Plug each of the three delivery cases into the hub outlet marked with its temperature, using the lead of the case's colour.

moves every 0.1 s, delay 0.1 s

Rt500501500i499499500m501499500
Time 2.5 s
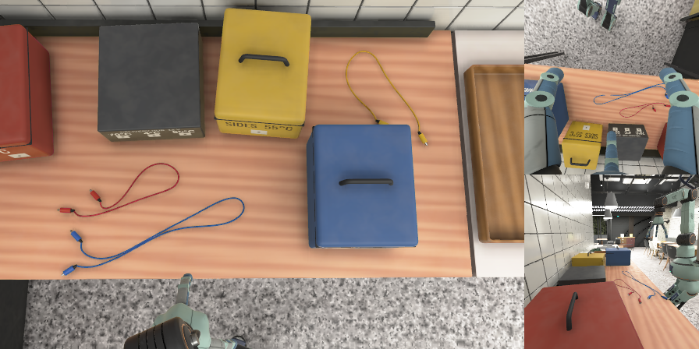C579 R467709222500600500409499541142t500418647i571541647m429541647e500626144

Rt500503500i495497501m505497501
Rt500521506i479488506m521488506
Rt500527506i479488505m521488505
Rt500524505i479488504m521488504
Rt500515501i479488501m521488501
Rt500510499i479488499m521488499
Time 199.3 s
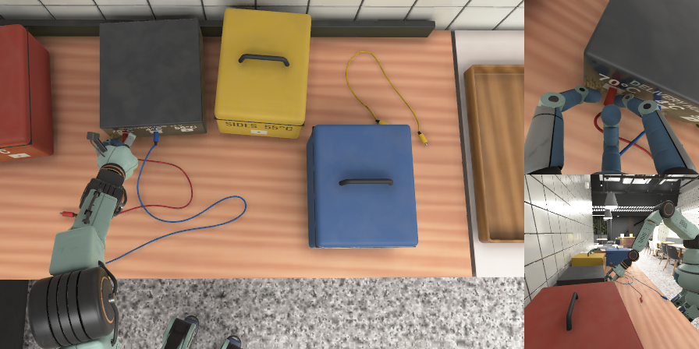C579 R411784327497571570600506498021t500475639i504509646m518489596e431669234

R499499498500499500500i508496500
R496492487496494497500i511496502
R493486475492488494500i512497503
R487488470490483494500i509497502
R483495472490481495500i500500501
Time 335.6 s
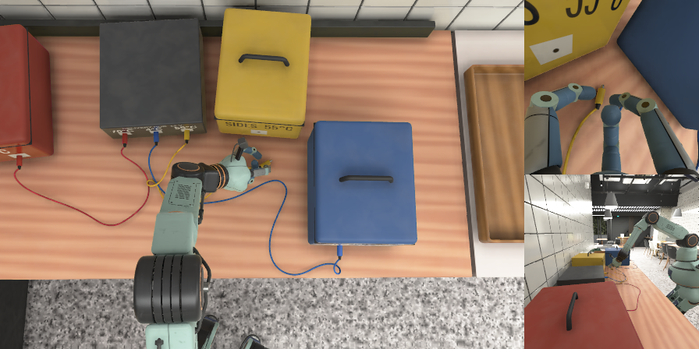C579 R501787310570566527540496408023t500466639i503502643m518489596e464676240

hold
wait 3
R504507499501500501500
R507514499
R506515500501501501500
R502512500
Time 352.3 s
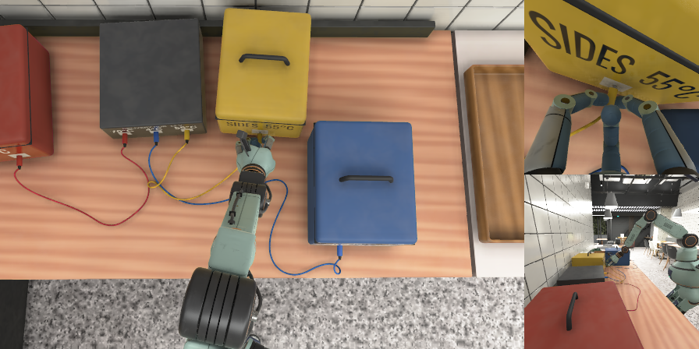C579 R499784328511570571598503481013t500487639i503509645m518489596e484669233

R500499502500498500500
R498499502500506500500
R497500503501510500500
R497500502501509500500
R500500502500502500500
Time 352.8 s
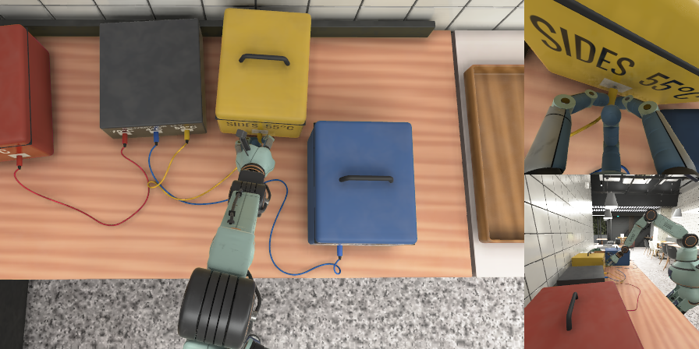C579 R498784328513570570598504479013t500487639i502510644m518489596e483669234

R502500502500494500500
R504499502500490500500
R503500502500491500500
R501500502500498500500
R498500502500506500500
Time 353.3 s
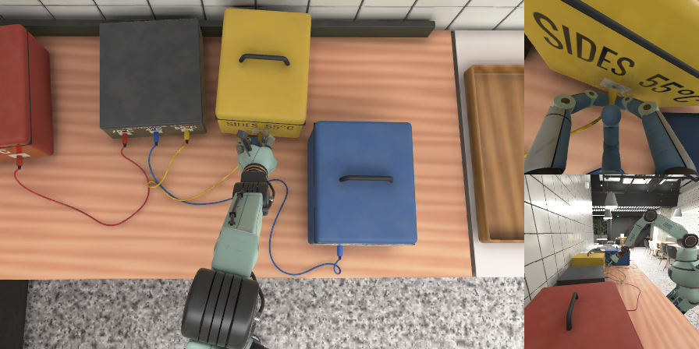C579 R499784328507570571599503487013t500487639i502510644m518489596e485669233

R497500503500510500500
R498500503500510500500
R500499502501502500500
R502499502501494500500
R504500502500490500500
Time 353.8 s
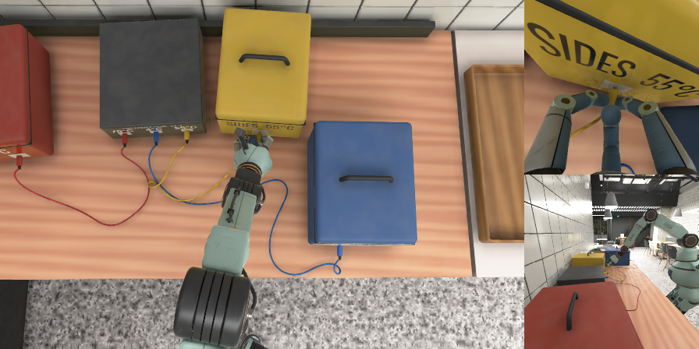C579 R498784328514570570597504477013t500487638i501510644m518489596e482669234

R504500503500491500500
R501500503500498500500
R498500503500506500500
R497500502500510500500
R497500502500510500500
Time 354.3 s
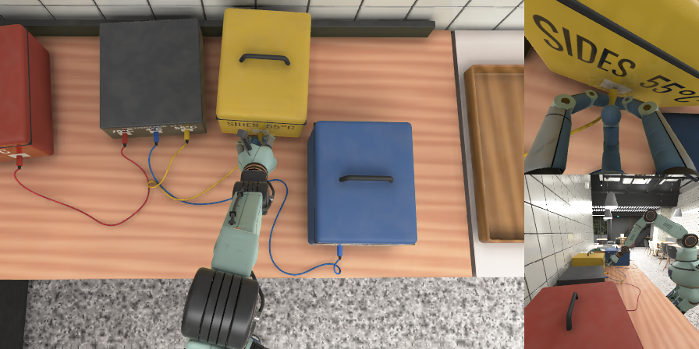C579 R499784328510570571598503483013t500488638i501510644m518489596e484670233

R499500502500502500500
R501500502501495500500
R502500502501495500500
hold
hold
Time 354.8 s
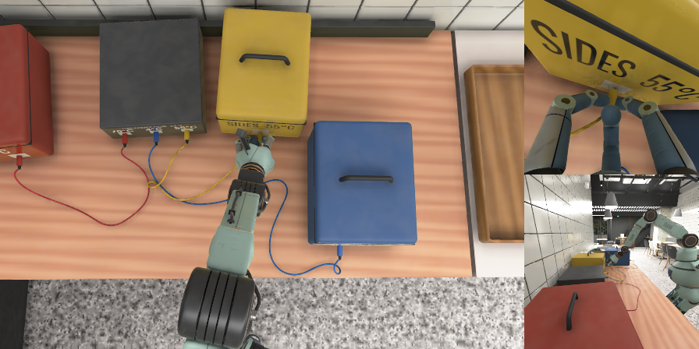C579 R499784328511570571598504481013t500488638i501511644m518489596e483670234

hold
R502500502500498500500
R503501502500496500500
R504500502500495500500
R503500503500495500500
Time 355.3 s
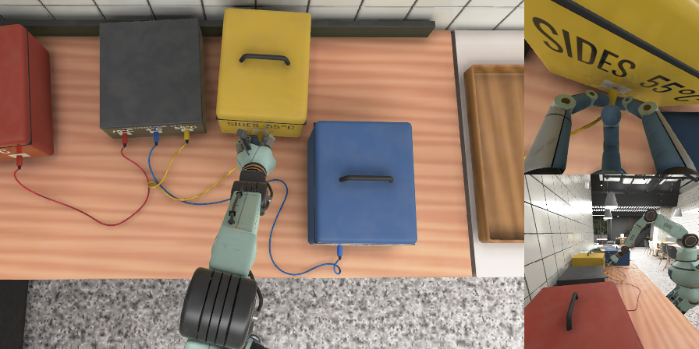C579 R499784328509570571599504484013t500488638i501510644m518489596e484670233

R500500503500502500500
R498500503500509500500
R499500503500502500500
R503500503501492500500
R503501502501495500500
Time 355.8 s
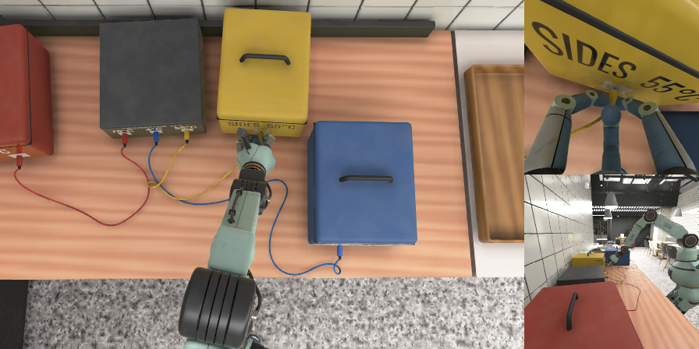C579 R499784329510570571598503483013t500488638i500511644m518489596e484670234

R500501502500503500500
hold
hold
hold
R501501502
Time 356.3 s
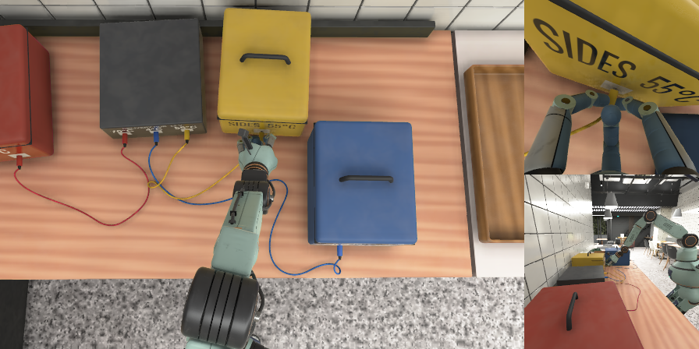C579 R500784329509570571599503484013t500488638i500511644m518489596e485670233

R502501503
R503501503500499500500
R504501504
R504501504500499500500
R505501504500498500500
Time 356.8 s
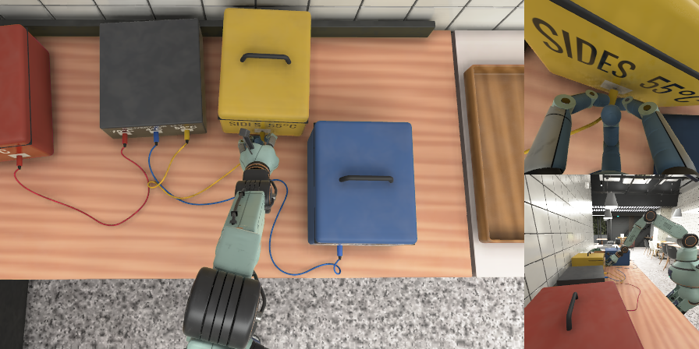C579 R500784329508570571599503485013t500488638i500511644m518489596e485670234

R505501505
R505501505500499500500
hold
hold
hold
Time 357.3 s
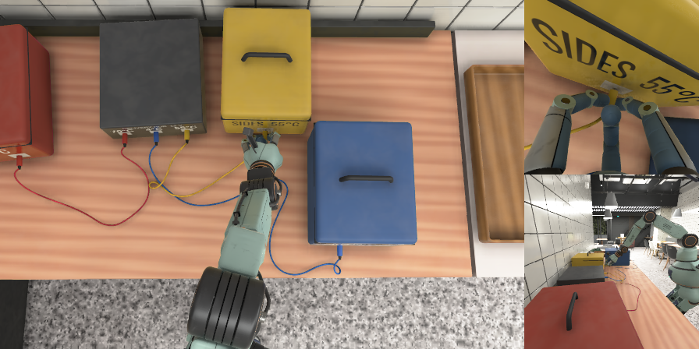C579 R502784330506570571599503488013t500488638i500511644m518489596e487671234

R502500503500496500500
R503500504500494500500
R501501504501502500500
R498501503501511500500
R498500503500505500500
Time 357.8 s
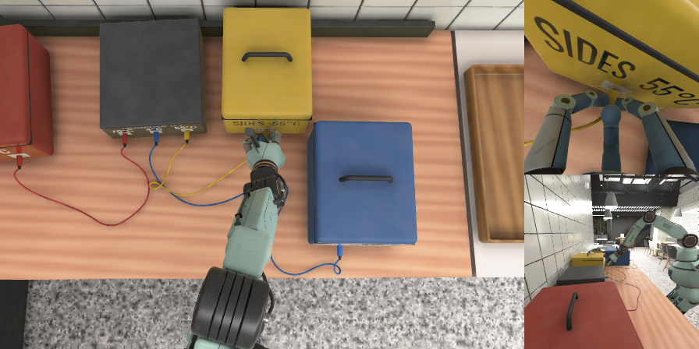C579 R503784330505570571599503490013t500488638i500511644m518489596e487671234

R501500503500493500500
R503501503500492500500
R500501503500503501500
R497501503500510500500
R499501503500501500500
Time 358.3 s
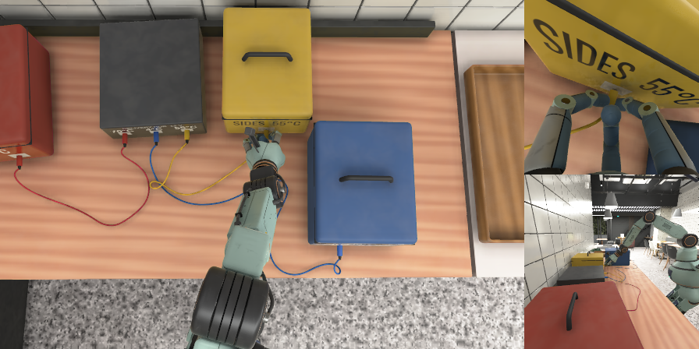C579 R503784331506570571599504489013t500488638i500511643m518489596e487671234

R502501503500490500500
R502501503500496500500t500495500i500490498
R498501503500508500500t500493500i498489497
R496501502500509500500t500493500i497488496
R497501501500500500500t500495500i497489496
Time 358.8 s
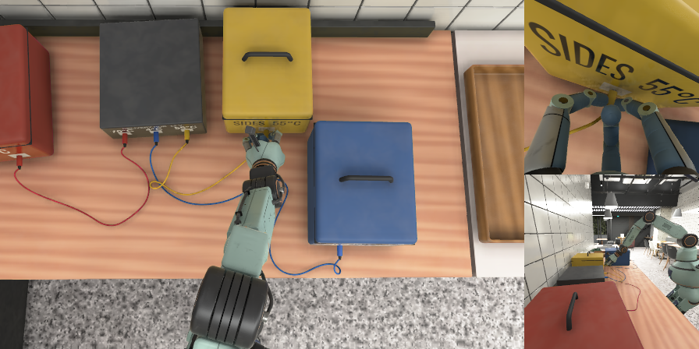C579 R503784331507570571599504486014t500485637i498510643m518489596e487671234

R500501501500495500500t500502499i497489496
Rt500505499i499490497
Rt500510498i502492499
Rt500512496i504493501
Rt500514494i506494502
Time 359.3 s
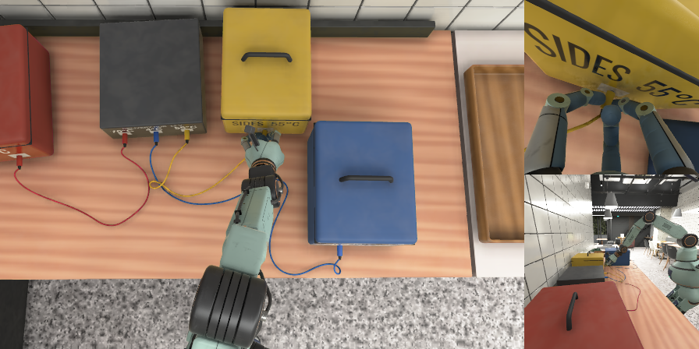C579 R503784331506570571599503488014t500482638i497506641m518489596e487671234

R500500500t500514494i507494502
Rt500512494i506494501
Rt500510495
hold
hold
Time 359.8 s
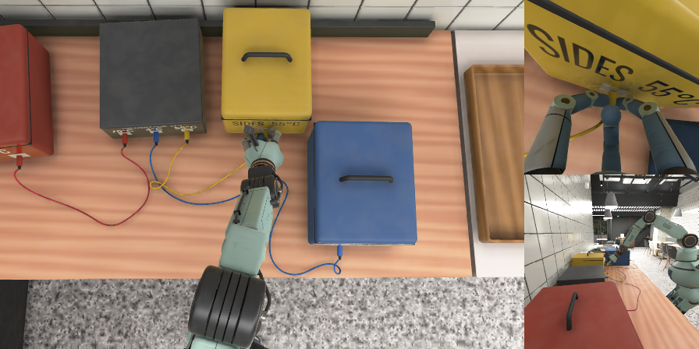C579 R503784331506570571599504488013t500488637i502512645m518489596e487671234

R501501501
hold
R501501501
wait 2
Rt500492500i502501500
Rt500493500i506499501
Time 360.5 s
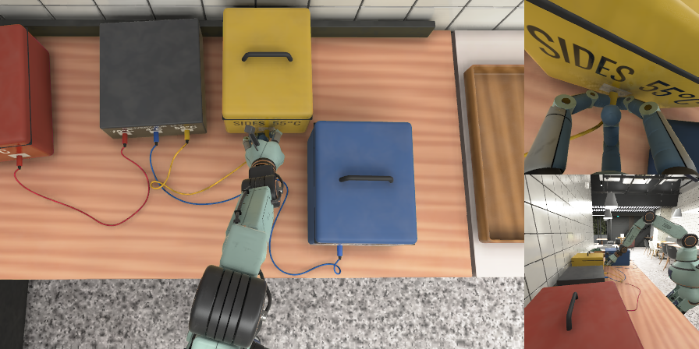C579 R503784331506570571599504488013t500489637i502512645m518489596e487672234

Rt500493500i509495502
Rt500493500i509495503
Rt500492501i506494502
Rt500491502i503492501
Rt500493502i499491500
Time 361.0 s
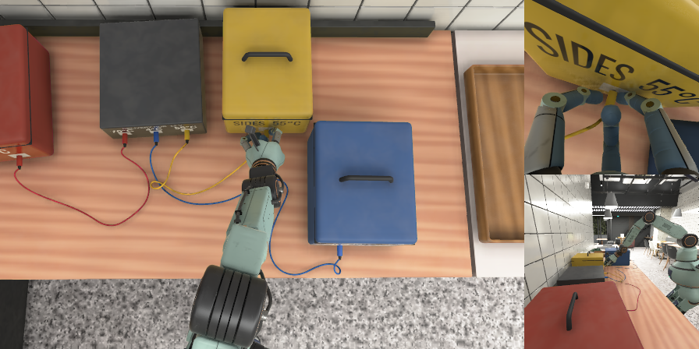C579 R503784331506570571599504488022t500476638i510509647m518489596e487672234

Ri497491499
Ri495492497
Rt500499500i493493496
Ri495496497
Ri497499498
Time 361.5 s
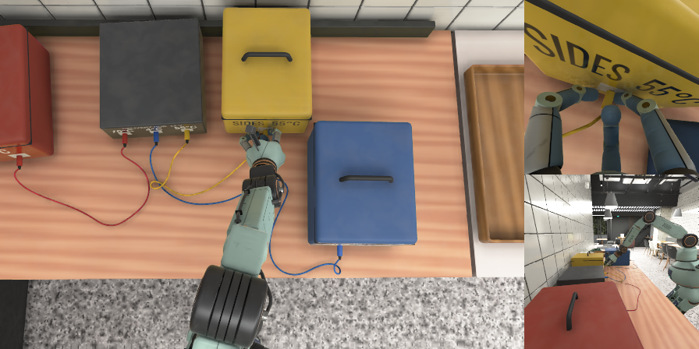C579 R504784331506570571599504488023t500471639i507506647m518489596e487672234

R499501500i499502499
R502501499500498500500i502504499
R504500497500497500500i504504500
R504500496i503501500
R501500496i501497501
R500500497i500495501
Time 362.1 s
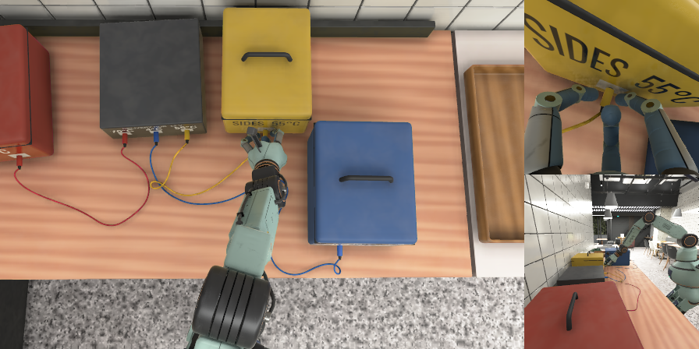C579 R504784330504570571599503490026t500471639i508510646m518489596e488672233

hold
hold
hold
Ri494496496
hold
Ri495496496
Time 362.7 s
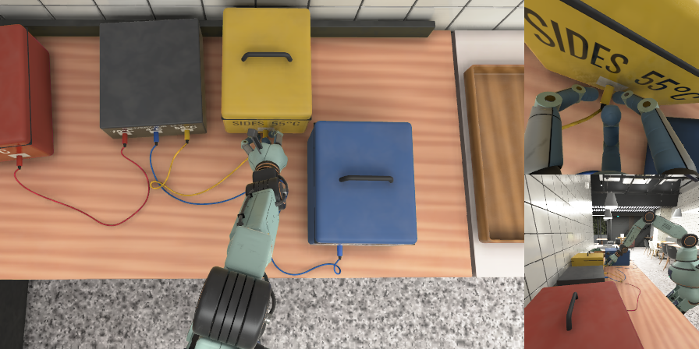C579 R504784330504570571599503490023t500471639i508505647m518489596e489671233

Ri496497497
Ri495496496
Ri495495496
Ri495495496
Ri496495497
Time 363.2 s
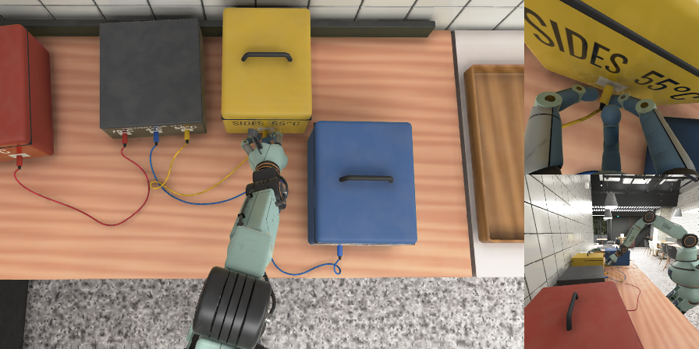C579 R505784330505570571599504490019t500471639i502502642m518489596e489671233

R499500500i498495498
Ri500495499
Ri502496500
Ri503497501
Rt500511499i504498502
Ri505498502
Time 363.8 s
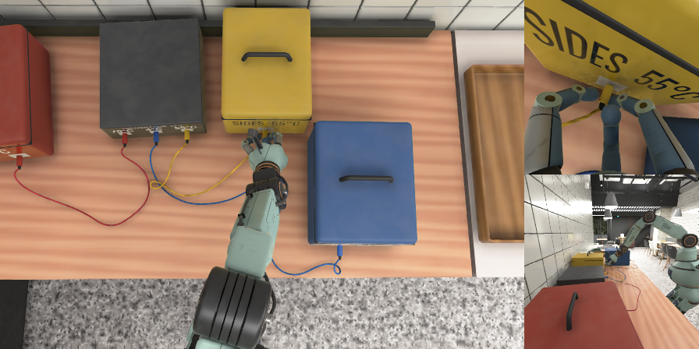C579 R505784330505570571599504490018t500471639i501501642m518489596e489671233

Rt500511499i505499501
Rt500513497
Rt500514495i503496499
Rt500514494i501492497
Rt500514494i497489495
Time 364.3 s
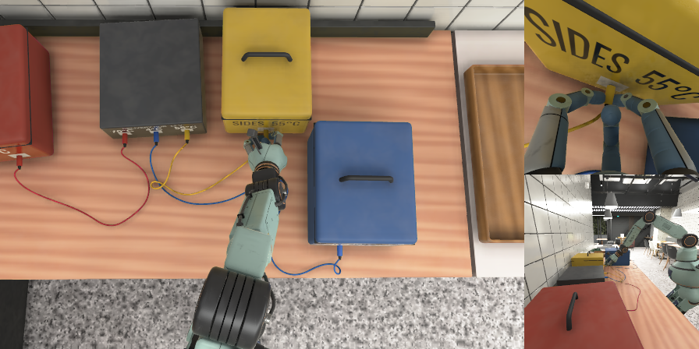C579 R504784330504570571599504490014t500483639i505506645m518489596e488671233

Ri495488494
hold
hold
R501500502500495500500
R501501503500493500500
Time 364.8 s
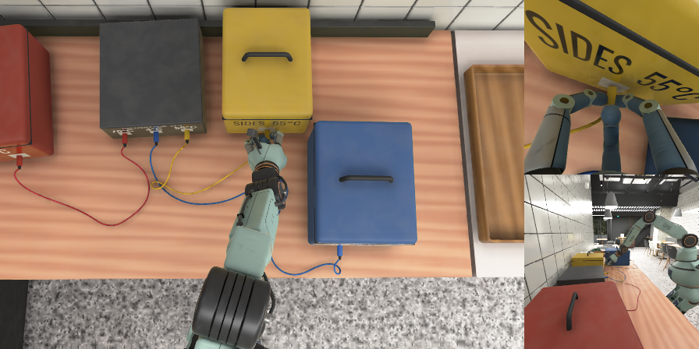C579 R504784330504570571599503490013t500486639i505508644m518489596e488671233

R500501502500499500500
R498500502500506500500
R497500502500509500500
R497500502500508500500
R499500502500502500500
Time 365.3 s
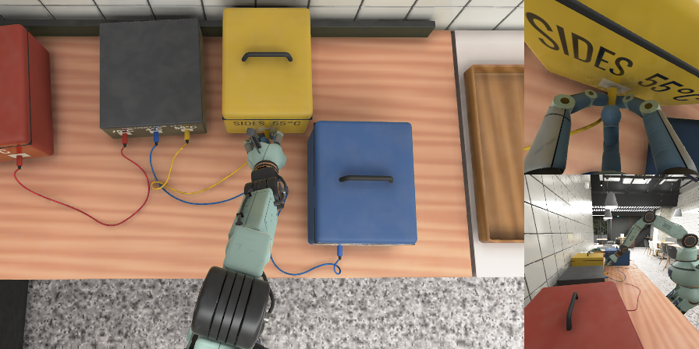C579 R504784330506570571599503488013t500487639i504509644m518489596e488671233

R501500502500494500500
R503500503500490500500
R503501503500491500500
R501500502500499500500
R498500502500506500500
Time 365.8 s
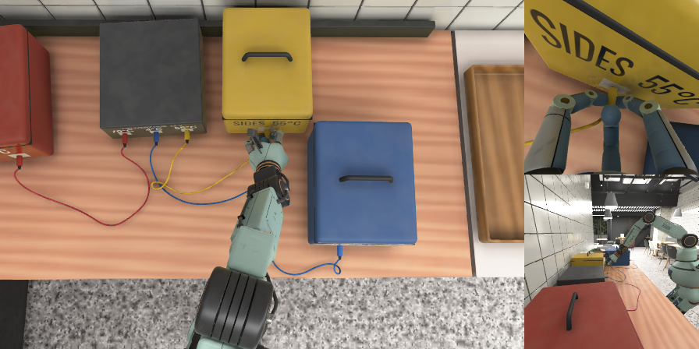C579 R504784330500570571600503496013t500487639i503509644m518489596e490672233

R497500502500509500500
R497500502501509500500
R499500502500502500500
R502500503500494500500
R503500503500490500500
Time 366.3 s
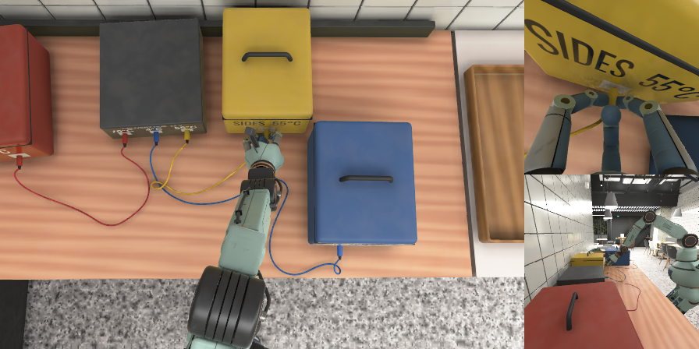C579 R503784330508570571599503486013t500487638i503510644m518489596e487671234

R503500503500491500500
R501500503500499500500
R499500503500506500500
R498500502500509500500
R498500502500509500500
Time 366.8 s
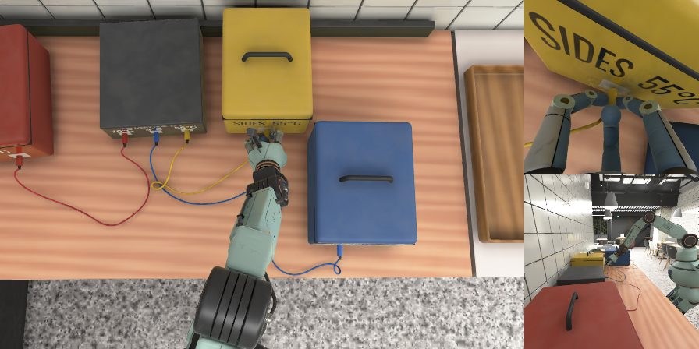C579 R504784330503570571600503492013t500487638i503510644m518489596e489672233

R499501503500502500500
R501500503500495500500
R502500502500495500500
hold
hold
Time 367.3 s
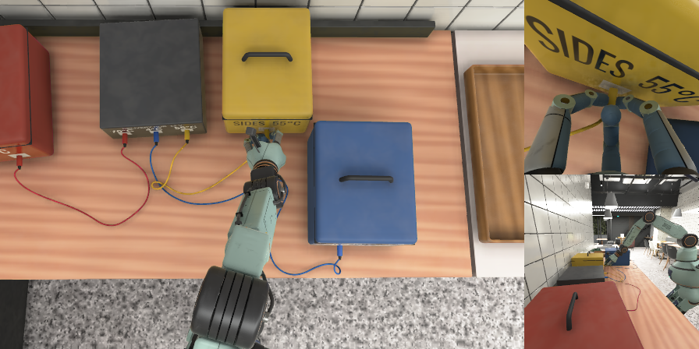C579 R504784330505570571599503490013t500487638i503510644m518489596e488672234

R502500503501496500500
R502500503501495500500
R500500503500502500500
R498500503500509500500
R499500503500505500500
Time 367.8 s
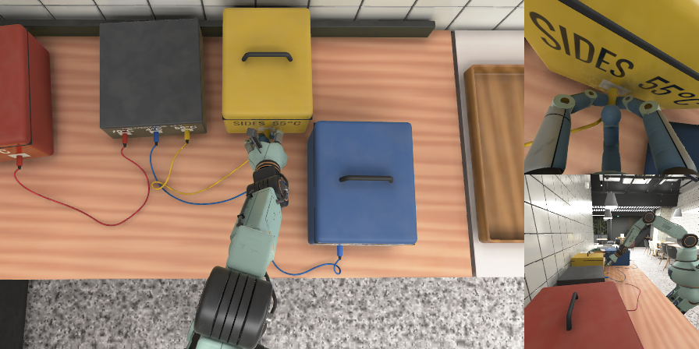C579 R504784331503570572600503492013t500487638i503510644m518489596e489672234

R501500503500498500500
R502500503500497500500
hold
hold
R501500499
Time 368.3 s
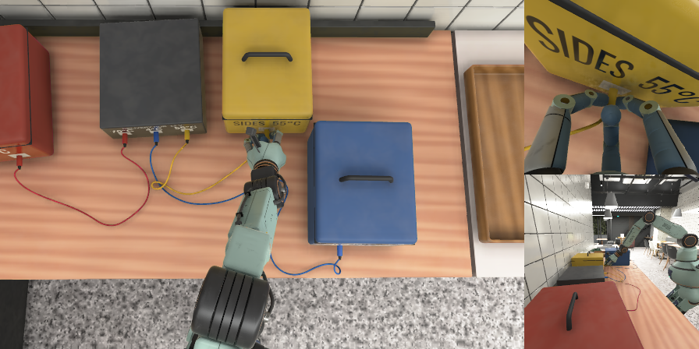C579 R504784331505570571599503490013t500487638i502510644m518489596e488672234

R501500495
hold
R500501497
hold
hold
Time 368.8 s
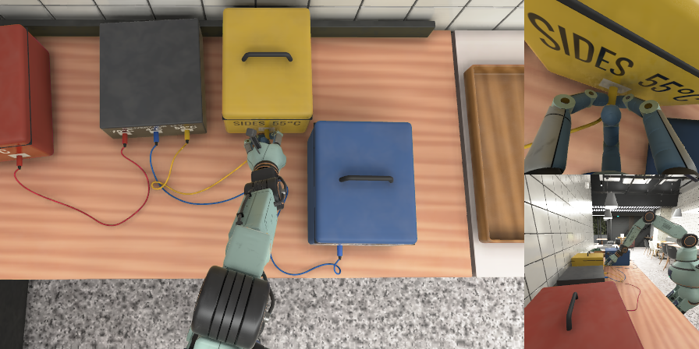C579 R504784330505570572599503490013t500487639i504509645m518489596e488671233

Rt500493500i505502500
Ri507499500
Rt500493500i510496501
Rt500493500i510496503
R500500500t500493500i507495503
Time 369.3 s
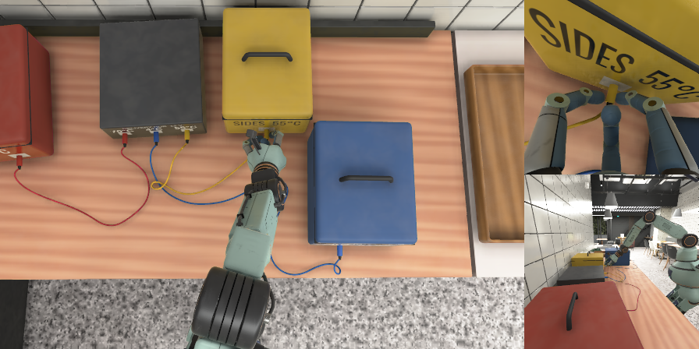C579 R504784329505570572599503490021t500479639i512508645m518489596e488671233

Rt500492501i500495501
Rt500492501i494498500
Ri490502499
Ri488503497
Ri487502495
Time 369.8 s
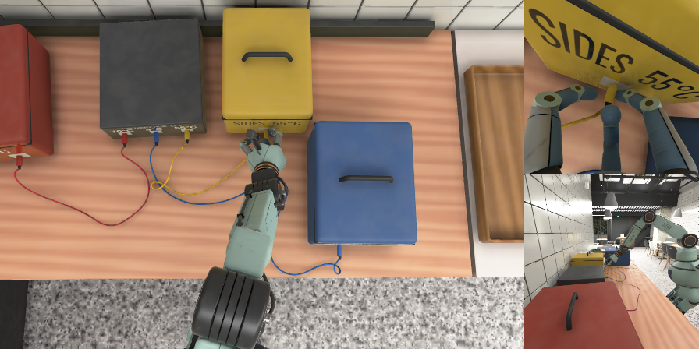C579 R504784329505570572599503490027t500469640i510508648m518489596e488671233

Ri493501497
Ri502499499
Ri506498502
R502497498i507498502
R505494496i509497503
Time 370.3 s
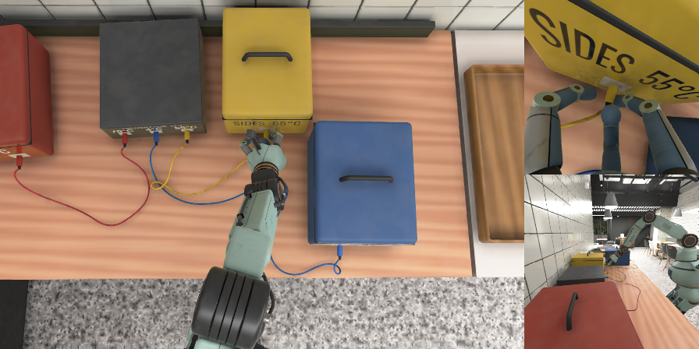C579 R504784329505570571599503490026t500468640i506508645m518489596e488671233

R505488493
R503482489t500501500i502499501
R500476482
R499470477t500501499i498500499
R498466473
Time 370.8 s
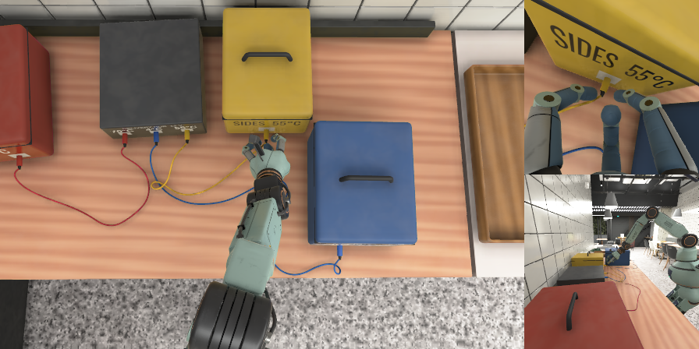C579 R506775323505570572599503490027t500469640i512506647m518489596e488663228

R497465471
R497465471
R497467473
R497472478
R499479483
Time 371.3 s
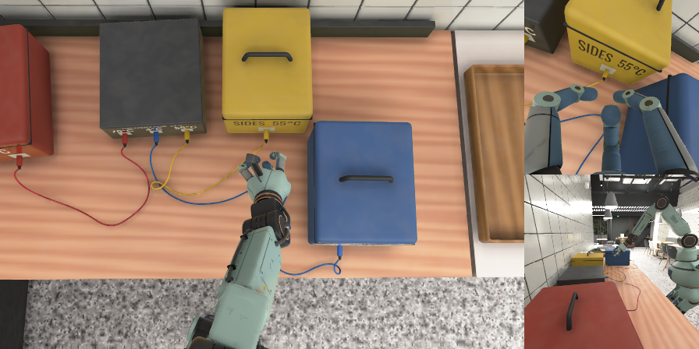C579 R504756307505570572599503490026t500469639i510505646m518489596e485646211

R500489491
hold
hold
hold
hold
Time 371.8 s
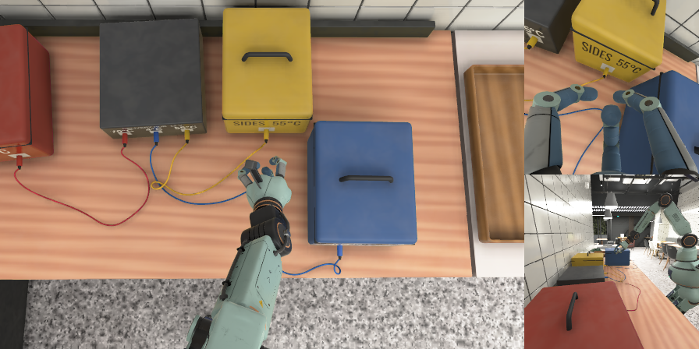C579 R504752304505570571599503490026t500469639i510505646m518489596e483642206

hold
hold
hold
hold
hold
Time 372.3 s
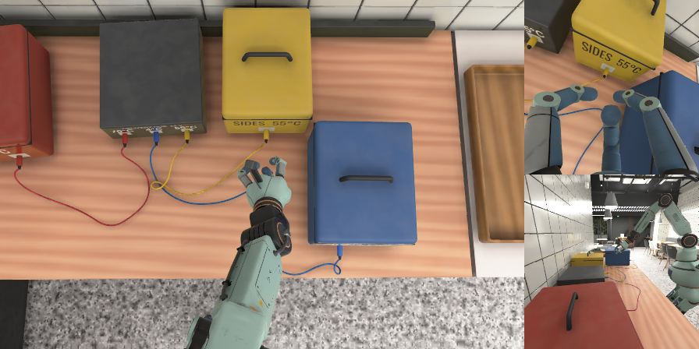C579 R504752304505570571599503490026t500469639i510505646m518489596e483642206

hold
hold
hold
hold
hold
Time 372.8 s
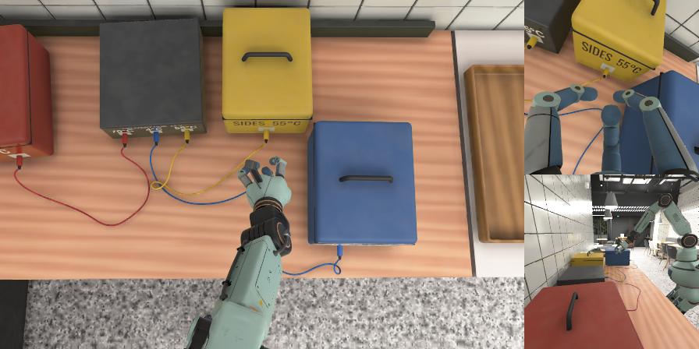C579 R504752304505570571599503490026t500469639i510505646m518489596e483642206

done
